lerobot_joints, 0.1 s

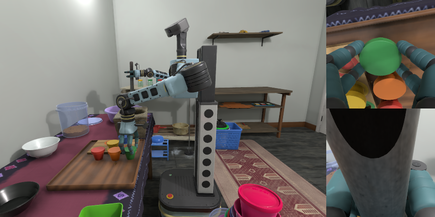R joints -40 69 47 133 52 -19 118, 523 -323 1078, 95 31 -5, 31 -95 0, 0, tips 19 12 115, 19 -17 84, -19 -20 80, -19 10 103. L joints 92 104 -114 123 77 -73 -76, 309 430 763, 0 0 -100, 12 99 0, 41, tips 19 28 130, 19 -29 131, -19 -30 131, -19 30 131. Torso joints 605. Base. Camera 118 1118 1106, 5 -97 -22, -100 -5 -2
{"right_j1.pos": -40.5, "right_j2.pos": 69.0, "right_j3.pos": 46.9, "right_j4.pos": 132.7, "right_j5.pos": 52.1, "right_j6.pos": -18.8, "right_j7.pos": 118.0, "right_grip.pos": 0, "right_thumb_x.pos": 18.6, "right_thumb_y.pos": 12.5, "right_thumb_z.pos": 114.5, "right_index_x.pos": 18.6, "right_index_y.pos": -16.9, "right_index_z.pos": 83.8, "right_middle_x.pos": -18.6, "right_middle_y.pos": -20.3, "right_middle_z.pos": 80.3, "right_ring_x.pos": -18.6, "right_ring_y.pos": 10.4, "right_ring_z.pos": 102.9, "left_j1.pos": 92.4, "left_j2.pos": 104.4, "left_j3.pos": -113.6, "left_j4.pos": 123.4, "left_j5.pos": 77.3, "left_j6.pos": -72.7, "left_j7.pos": -75.7, "left_grip.pos": 37, "left_thumb_x.pos": 19.3, "left_thumb_y.pos": 28.3, "left_thumb_z.pos": 130.3, "left_index_x.pos": 18.6, "left_index_y.pos": -29.3, "left_index_z.pos": 131.0, "left_middle_x.pos": -18.6, "left_middle_y.pos": -30.0, "left_middle_z.pos": 131.0, "left_ring_x.pos": -18.6, "left_ring_y.pos": 29.8, "left_ring_z.pos": 130.9, "t1.pos": 604.8, "forward.pos": 0.0, "left.pos": 0.0, "turn_left.pos": 0.0}

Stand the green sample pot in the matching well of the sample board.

{"right_j1.pos": -41.2, "right_j2.pos": 70.0, "right_j3.pos": 48.7, "right_j4.pos": 132.9, "right_j5.pos": 54.1, "right_j6.pos": -20.8, "right_j7.pos": 117.4, "right_grip.pos": 0, "right_thumb_x.pos": 18.6, "right_thumb_y.pos": 24.7, "right_thumb_z.pos": 104.2, "right_index_x.pos": 18.6, "right_index_y.pos": -21.0, "right_index_z.pos": 84.7, "right_middle_x.pos": -18.6, "right_middle_y.pos": -23.3, "right_middle_z.pos": 84.3, "right_ring_x.pos": -18.6, "right_ring_y.pos": 18.3, "right_ring_z.pos": 91.5, "left_j1.pos": 93.2, "left_j2.pos": 105.8, "left_j3.pos": -111.4, "left_j4.pos": 124.6, "left_j5.pos": 78.5, "left_j6.pos": -75.4, "left_j7.pos": -76.3, "left_grip.pos": 24, "left_thumb_x.pos": 19.0, "left_thumb_y.pos": 19.0, "left_thumb_z.pos": 128.2, "left_index_x.pos": 18.6, "left_index_y.pos": -13.0, "left_index_z.pos": 126.7, "left_middle_x.pos": -18.6, "left_middle_y.pos": -13.8, "left_middle_z.pos": 126.7, "left_ring_x.pos": -18.6, "left_ring_y.pos": 13.5, "left_ring_z.pos": 126.5, "t1.pos": 605.4, "forward.pos": 0.1, "left.pos": 0.0, "turn_left.pos": 0.0}
